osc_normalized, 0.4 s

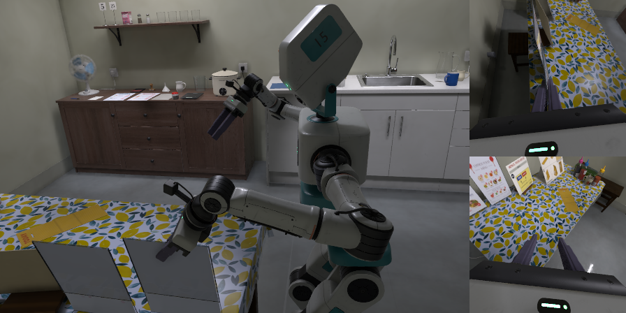R 486 -165 352, 61 35 -71, 50 -87 0, 56. L 458 503 280, 62 -20 -76, -4 -97 22, 5. Base. Camera 129 1184 825, 18 -91 -38, -98 -18 -6

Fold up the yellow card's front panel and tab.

[0.000, 0.000, 0.000, 0.000, 0.000, 0.000, 0.13, 0.018, 0.049, -0.072, 0.000, 0.000, 0.000, 1.00, 0.000, 0.000, 0.000]
